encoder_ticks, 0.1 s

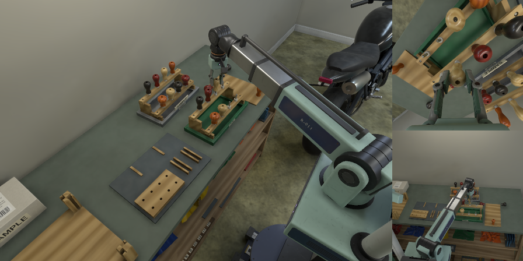R joints 20 99 110 110 0 -98 20, 685 -227 1049, 1 0 -100, 63 77 1, 34. Torso joints 685. Base. Camera 210 593 1732, 40 -55 -74, -81 -58 -1
2272,3169,110,110,2050,933,2272,34,685,0,0,2048

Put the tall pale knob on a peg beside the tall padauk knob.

2272,3163,109,109,2050,940,2272,0,685,0,0,2048
